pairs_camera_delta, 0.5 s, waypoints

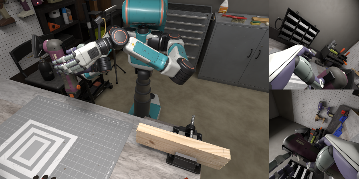R -301 -98 666, -21 32 -93, -97 -14 17, 44, tips 16 16 122, 20 75 123, 3 74 123, -13 73 120, -29 72 107. L -265 -118 580, -95 12 29, 15 -64 75, 80, tips 14 0 122, 21 -94 121, 4 -95 123, -13 -96 119, -28 -95 102. Camera 634, 1 -76 -64

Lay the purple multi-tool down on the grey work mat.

R: position x=+2 y=-1 z=-3 rotation rx=+0.0 ry=-0.3 rz=+0.1 grip=-14 thumb thumb_x=+3 thumb_y=+39 thumb_z=-15 index index_x=+0 index_y=-21 index_z=-4 middle middle_x=+1 middle_y=-12 middle_z=-3 ring ring_x=+1 ring_y=-5 ring_z=-1 little little_x=+0 little_y=-2 little_z=+0 | L: position x=+1 y=+1 z=-1 rotation rx=+0.0 ry=+0.0 rz=-0.1 grip=-1 thumb thumb_x=+1 thumb_y=+0 thumb_z=+1 index index_x=+0 index_y=-1 index_z=+1 middle middle_x=+0 middle_y=-1 middle_z=+0 ring ring_x=+0 ring_y=+0 ring_z=+0 little little_x=+0 little_y=+0 little_z=+0
